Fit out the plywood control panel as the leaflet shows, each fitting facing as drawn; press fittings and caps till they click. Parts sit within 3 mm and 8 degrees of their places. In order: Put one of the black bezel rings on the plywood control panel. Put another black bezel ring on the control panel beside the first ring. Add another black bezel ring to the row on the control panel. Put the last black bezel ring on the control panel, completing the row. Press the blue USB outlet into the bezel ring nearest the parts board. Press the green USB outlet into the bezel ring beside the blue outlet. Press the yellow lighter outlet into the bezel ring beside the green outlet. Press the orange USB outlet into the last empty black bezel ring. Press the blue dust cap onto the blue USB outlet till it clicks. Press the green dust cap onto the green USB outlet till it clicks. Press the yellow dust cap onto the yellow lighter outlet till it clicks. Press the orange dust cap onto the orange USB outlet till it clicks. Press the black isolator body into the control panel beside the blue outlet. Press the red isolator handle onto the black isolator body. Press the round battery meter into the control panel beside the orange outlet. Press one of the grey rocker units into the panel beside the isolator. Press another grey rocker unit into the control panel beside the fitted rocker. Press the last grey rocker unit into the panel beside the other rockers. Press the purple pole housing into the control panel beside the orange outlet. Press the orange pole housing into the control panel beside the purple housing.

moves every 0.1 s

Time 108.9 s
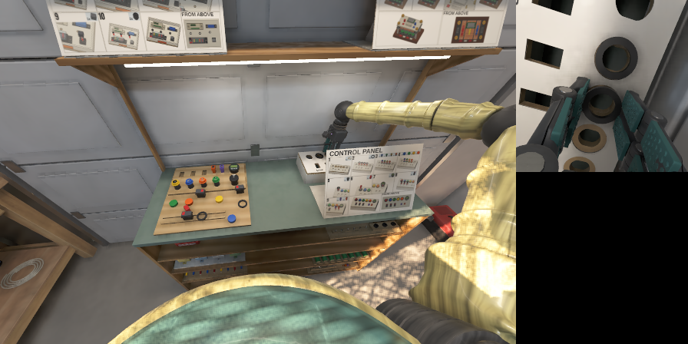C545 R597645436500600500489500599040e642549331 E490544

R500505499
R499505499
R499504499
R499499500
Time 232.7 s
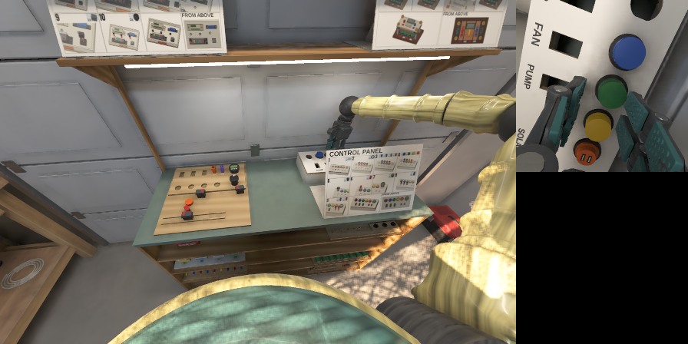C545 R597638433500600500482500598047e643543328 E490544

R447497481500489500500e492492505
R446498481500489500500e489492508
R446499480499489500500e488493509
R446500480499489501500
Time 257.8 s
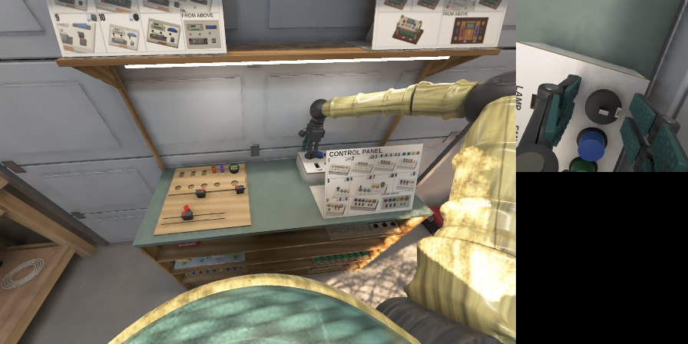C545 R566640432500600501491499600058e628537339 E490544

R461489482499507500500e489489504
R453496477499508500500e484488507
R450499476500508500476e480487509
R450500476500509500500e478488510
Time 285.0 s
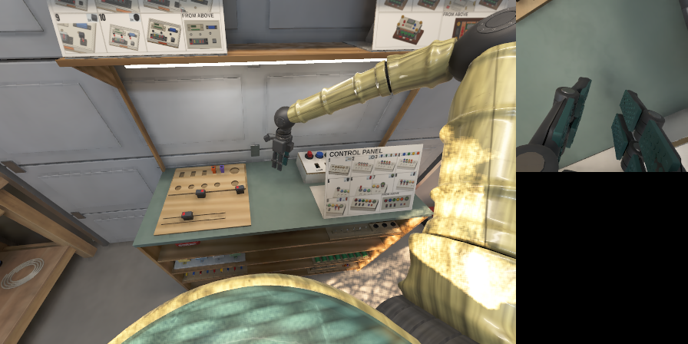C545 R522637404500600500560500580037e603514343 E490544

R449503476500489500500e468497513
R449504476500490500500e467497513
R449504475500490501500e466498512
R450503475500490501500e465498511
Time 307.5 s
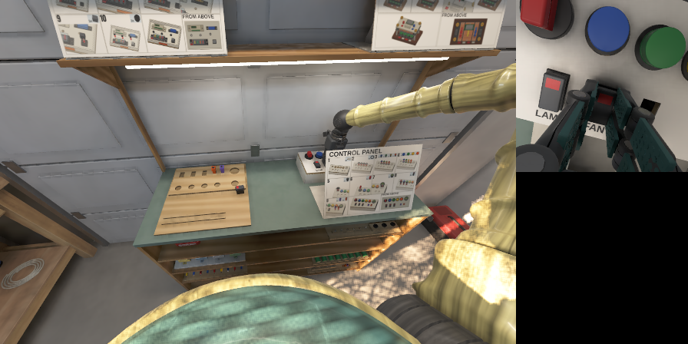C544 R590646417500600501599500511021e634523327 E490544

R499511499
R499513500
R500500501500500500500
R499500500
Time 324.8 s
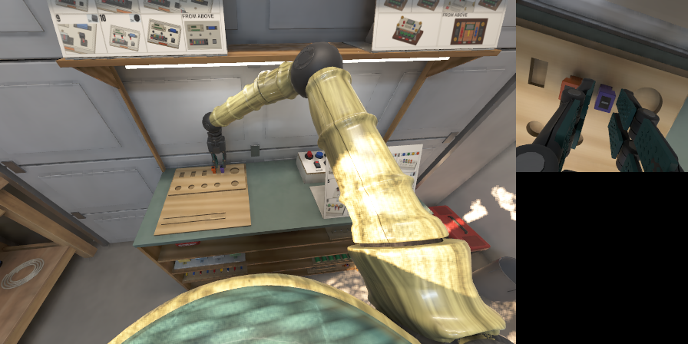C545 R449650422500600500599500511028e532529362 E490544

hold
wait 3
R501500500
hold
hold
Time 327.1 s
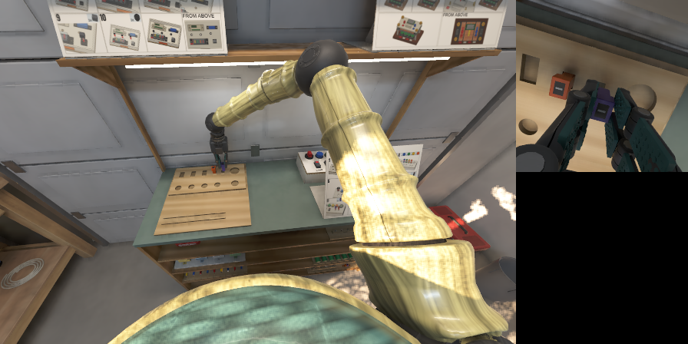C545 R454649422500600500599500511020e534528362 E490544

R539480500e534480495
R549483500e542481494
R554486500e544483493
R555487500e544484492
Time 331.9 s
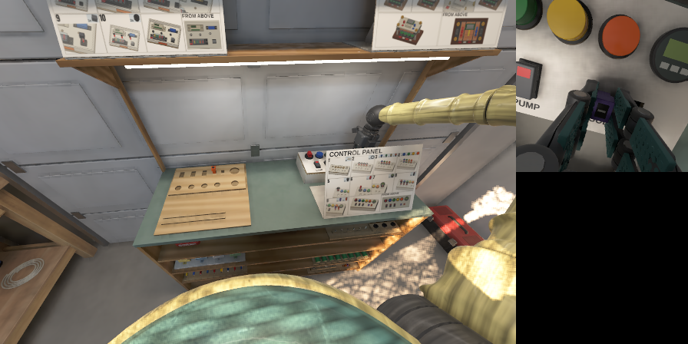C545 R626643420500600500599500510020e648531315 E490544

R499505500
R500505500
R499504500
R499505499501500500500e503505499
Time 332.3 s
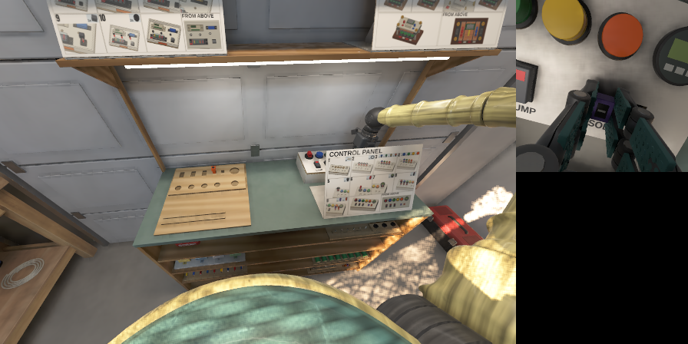C545 R626646421500600500599500511020e647532316 E490544

R499505499
R500505499
R500508500
R500511500
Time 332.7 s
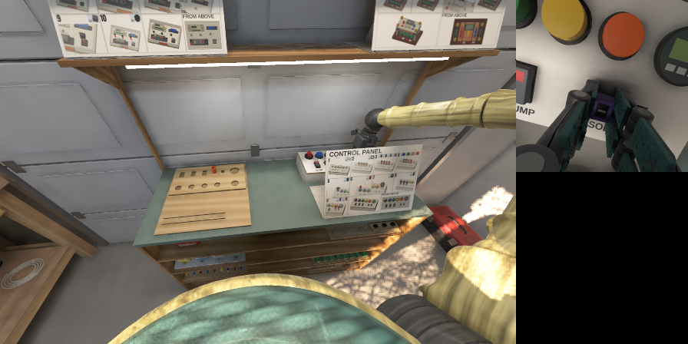C544 R626646421500600500599500510020e648533317 E490544

R500512500
R500501501
R500501500
hold
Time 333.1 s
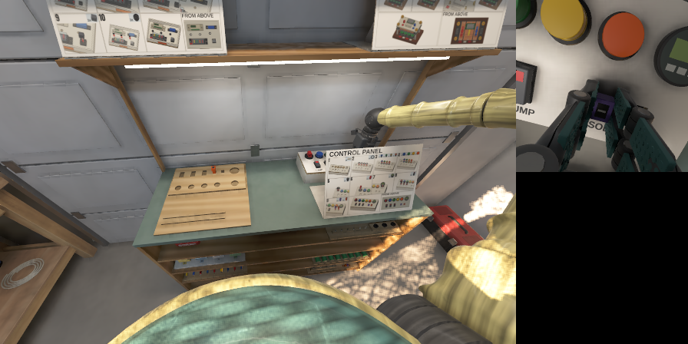C545 R626646420500600500599500510020e648532316 E490544

hold
hold
hold
R500500500
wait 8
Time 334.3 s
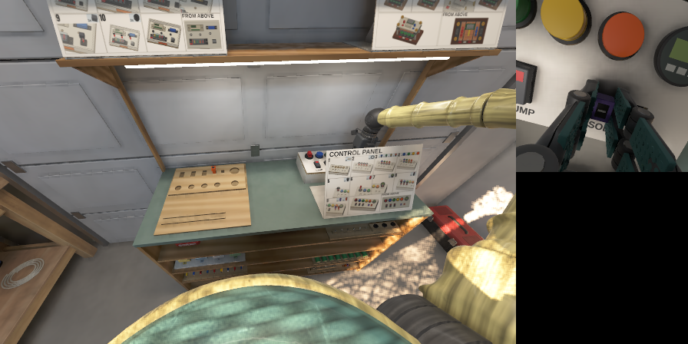C545 R626646420500600500599500511020e648532316 E490544

R500499500500500500512
hold
hold
hold
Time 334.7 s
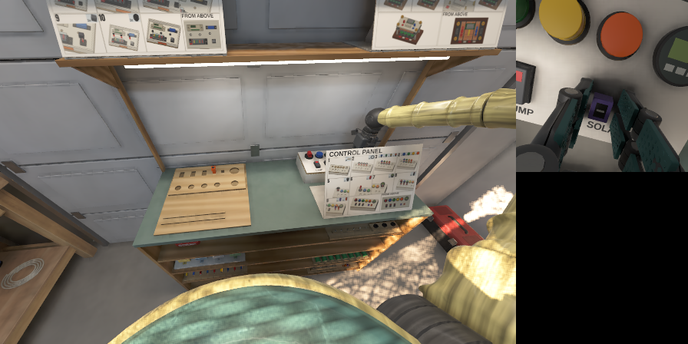C545 R626646420500600500599500511032e648532316 E490544

R498495499
R499486499
R492480499
R479480499
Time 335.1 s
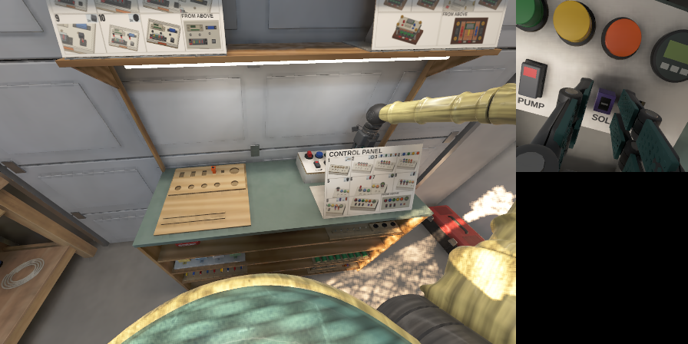C545 R625641420499600500599501510032e648530315 E490544

R464485500e488487507
R451489500e484487512
R445493500e480486515
R444495499e477486517
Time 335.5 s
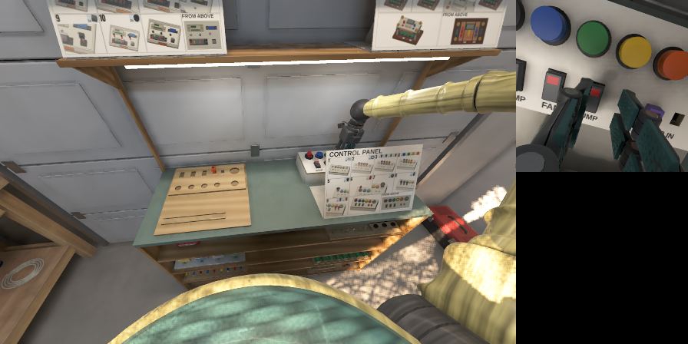C545 R603636421500600500599500511032e641524319 E490544

R445497499500500500504e475488518
R445499500e474489519
R444499500e472490520
R444499499e471490519
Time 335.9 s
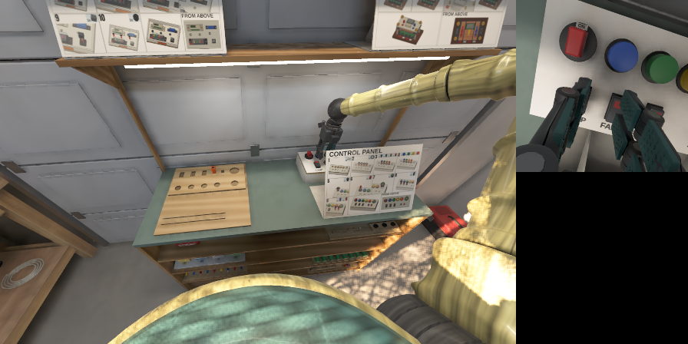C545 R579636421501600500599499510036e629518327 E490544

R444500498e469491520
R445500499e469492520
R445500500500500501500e468494520
R445502500e466495519
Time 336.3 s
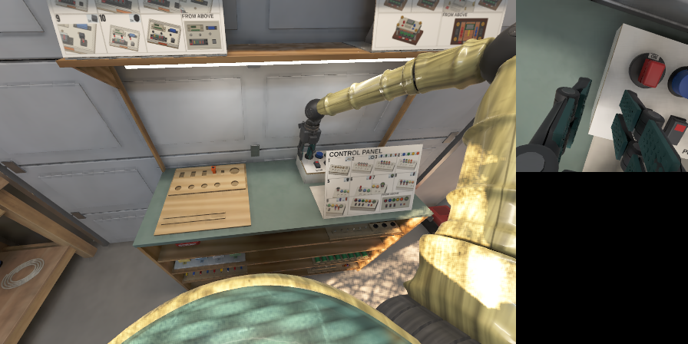C545 R556636421500600500599500510036e615514336 E490544

R444501499e465496519
R444502499e464497518
R444501500e462498518
R445503499e462499517
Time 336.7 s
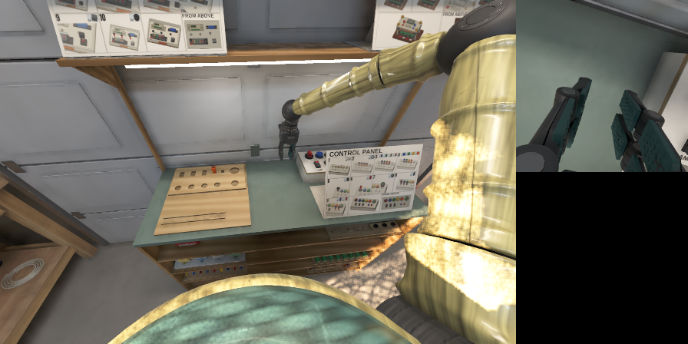C545 R532637421500600500599500510036e599512345 E490544

R446503499e462500516
R445503499e461502515
R445503500e460503514
R445503500e459504514
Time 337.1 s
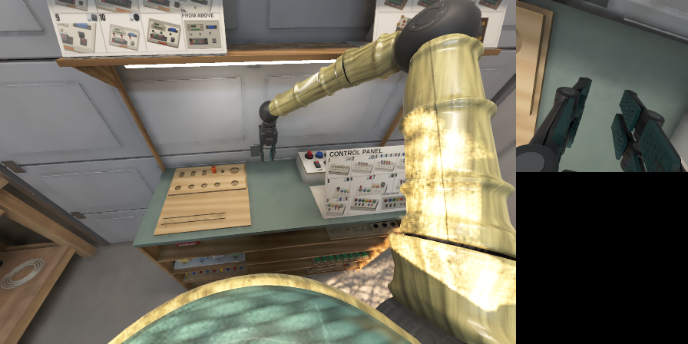C545 R508639422500600500599500510036e581513351 E490544

R445504500e459506513
R445504499e458506511
R446505499e458508510
R445504500500500501500e458509509
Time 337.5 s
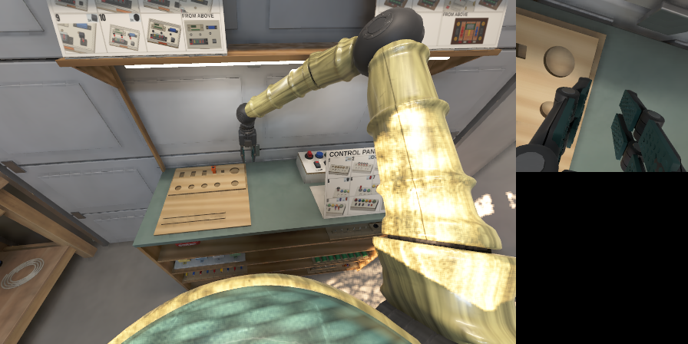C545 R487640422500600500599500510036e563516357 E490544

R445506499e458512509
R445506500e458513507
R446507499500500500500e457515506
R446508500e457517505
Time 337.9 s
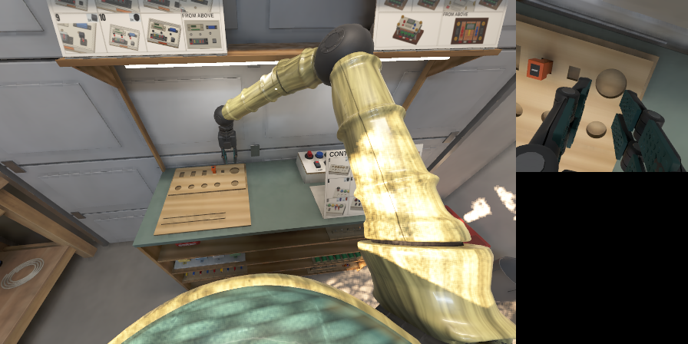C545 R460643422500600499599500510036e544521360 E490544

R447510500e458517503
R450510499e460518502
R459511499
R473511500
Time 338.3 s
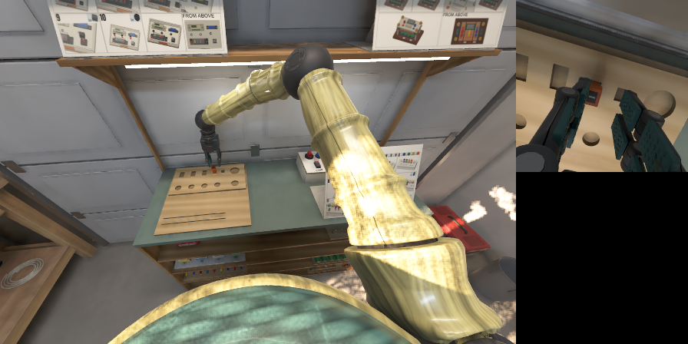C545 R441648422500600499599500510036e527529361 E490544

R486508500
R496504500
hold
hold
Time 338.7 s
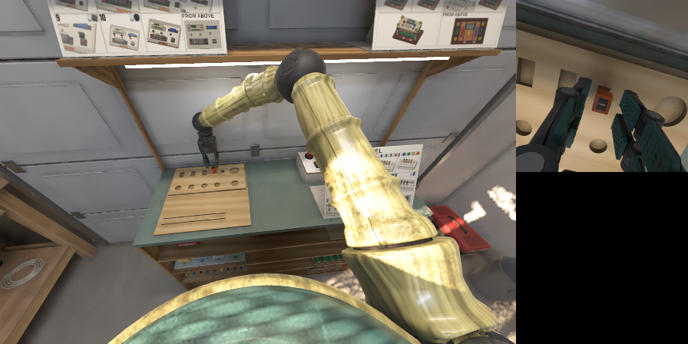C545 R439650422500600500599500510036e523532361 E490544

hold
R501507498500499500500
R501515496
R501516497500499500500
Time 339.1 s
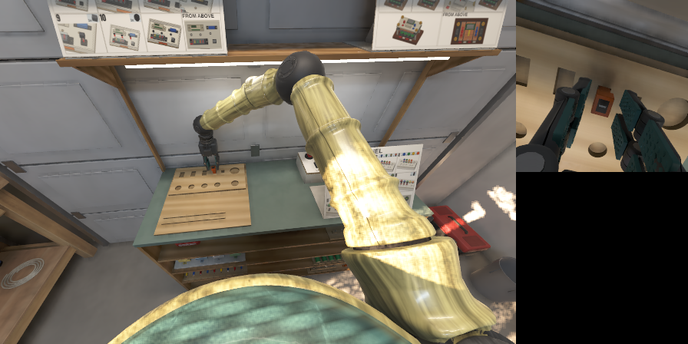C545 R439654421500600500599500511036e523533362 E490544

R500511499
R500505500
hold
hold
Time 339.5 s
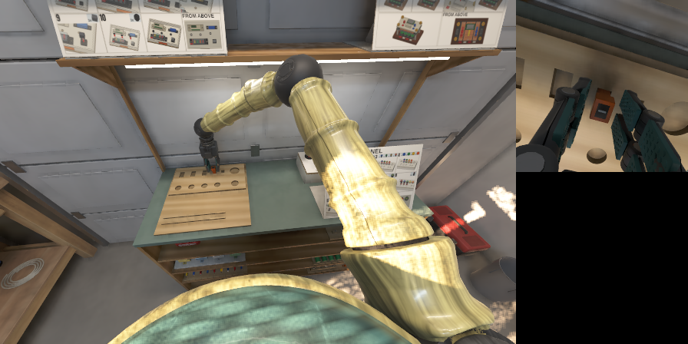C545 R439656421500600500599500512036e522534362 E490544

R500499500500500500473
hold
hold
hold
R500499499
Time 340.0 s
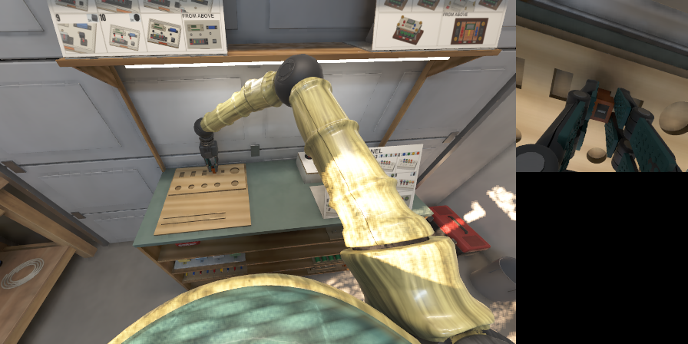C545 R439656421500600500599500512020e522534362 E490544

R500491499e504497500
R502483500
R513481500
R527484500
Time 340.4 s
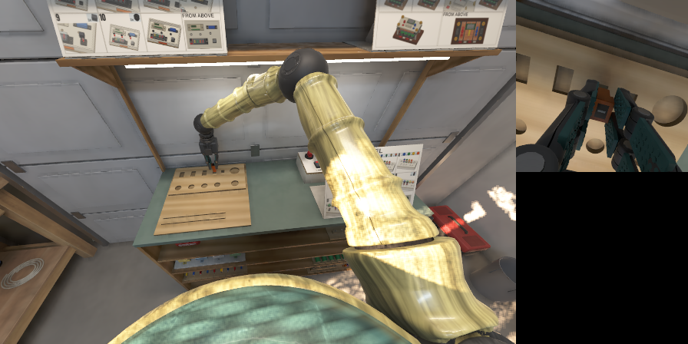C545 R441650421500600500599500512020e526531362 E490544

R541485501e536481499
R550485501e543480498
R554487500e545481496
R554488500e545483495
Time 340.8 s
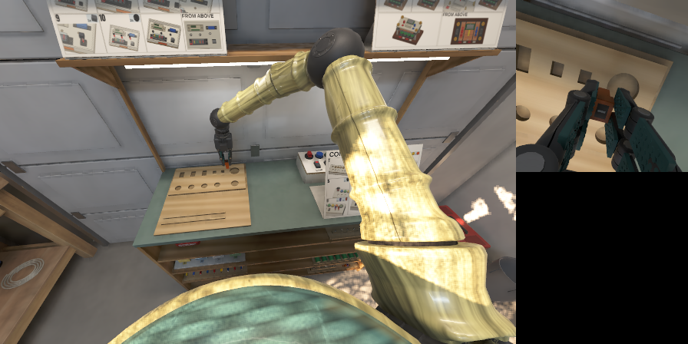C545 R461644421499600500599501512020e543522360 E490544

R554489501e544485494
R554490501e543486492
R555490501e544487490
R555490500e543489490
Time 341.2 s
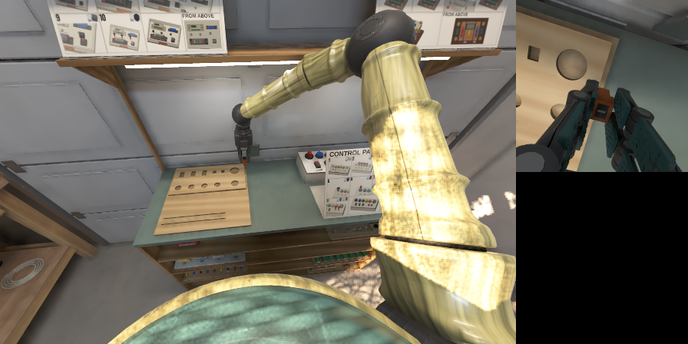C545 R485640421499600500599501512020e562516357 E490544

R554490501e543490488
R555492501e542492487
R555492501e543494486
R555491501e542495485
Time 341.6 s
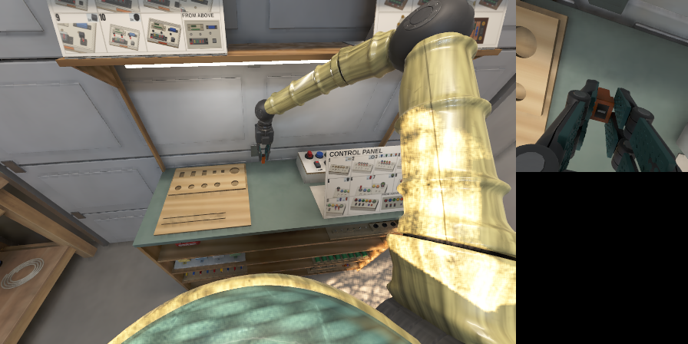C545 R509636421499600500599501512020e581512351 E490544

R555491501e541496484
R554492501e540497483
R554493500e540499483
R555493501e539500482
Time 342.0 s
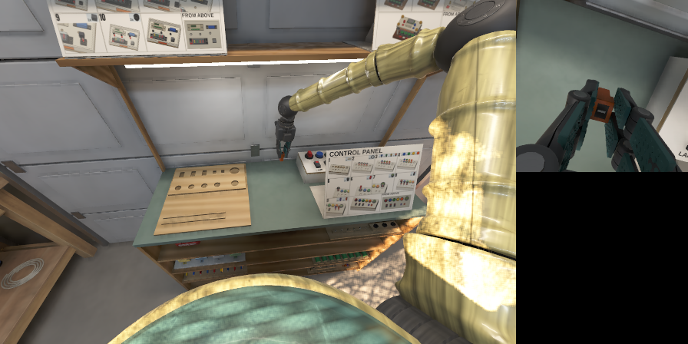C545 R533633421499600500599501512020e599511344 E490544

R555493501500501500500e537501481
R555494500e536502480
R554494500e535504480
R554494501e534505480
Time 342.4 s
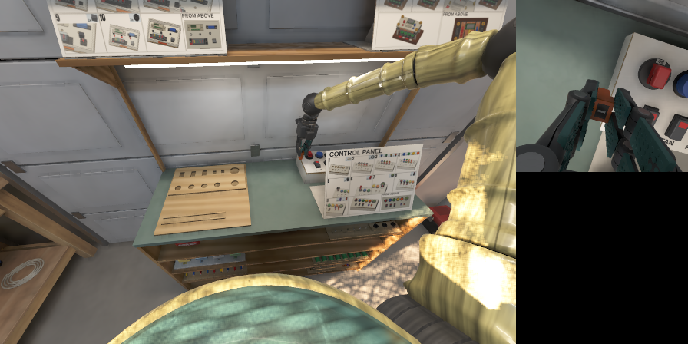C545 R557630421499600500599501511020e615512335 E490544

R555495501500500499500e533506480
R555496501e531507480
R555496501e529509480
R555496501e528510480
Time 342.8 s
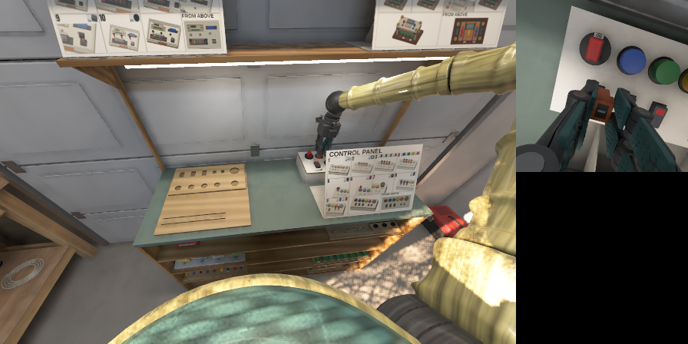C545 R578629421499600500599501511020e629516326 E490544

R555496501e527510481
R555498500e525510482
R554499500e523511482
R554501501e521513483
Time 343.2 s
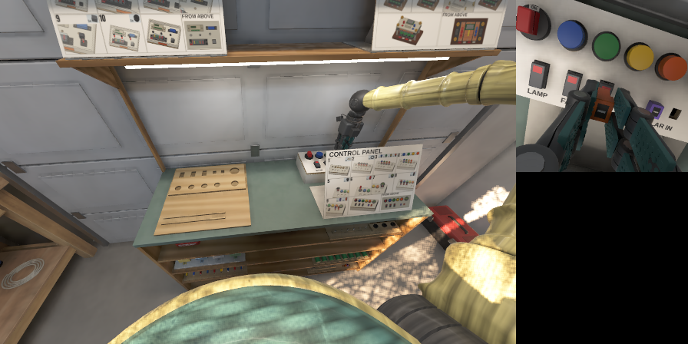C545 R605628421499600500599501511020e641521317 E490544

R554502501e520514485
R554505501e518515487
R551510501e515515490
R545514501e512515493
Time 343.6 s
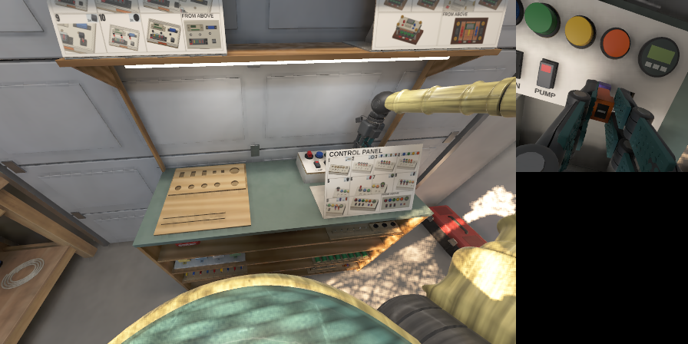C545 R628631422499600499599501511020e649528312 E490544

R530515500e508512497
R514515500
R504509500501500499500
hold
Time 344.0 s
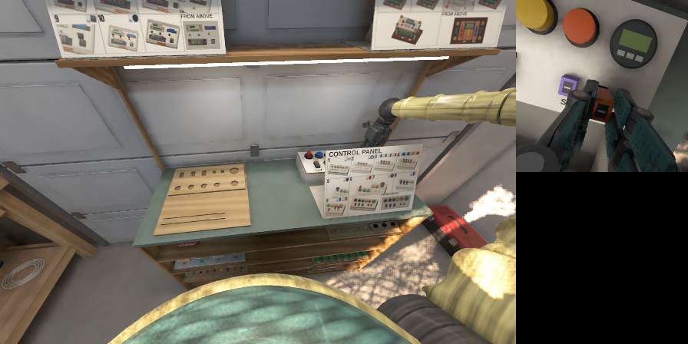C545 R637637421499600500599501511020e650532311 E490544

hold
hold
hold
hold
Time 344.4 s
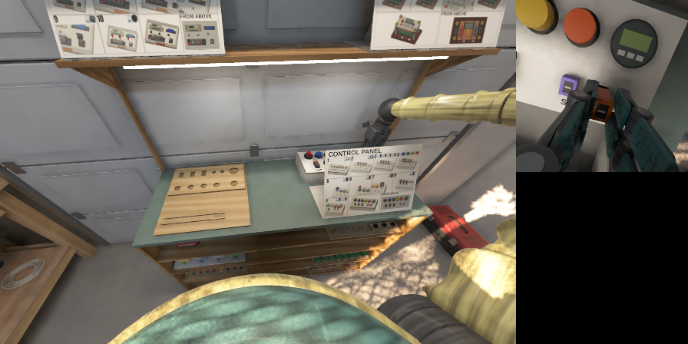C545 R636637421500600500599500511020e650532311 E490544

R498499500
hold
R499500500
hold
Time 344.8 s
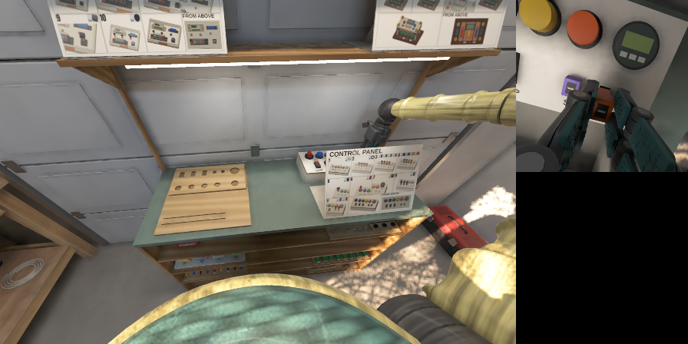C545 R637637422500600500599500511020e651532312 E490544

hold
hold
R499499499
R499501499
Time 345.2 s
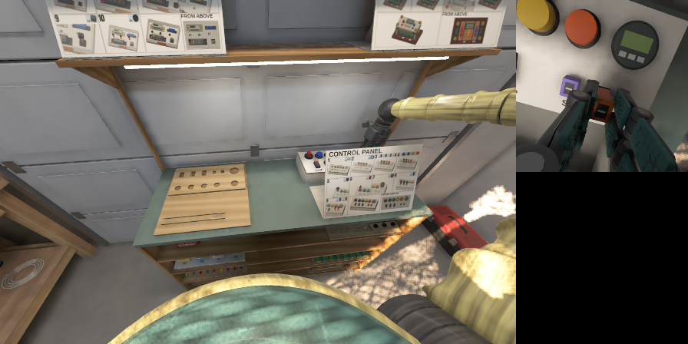C545 R636637422500600500599500511020e650532311 E490544

R500504500
R500505500500501500500
R500505500
R500505499
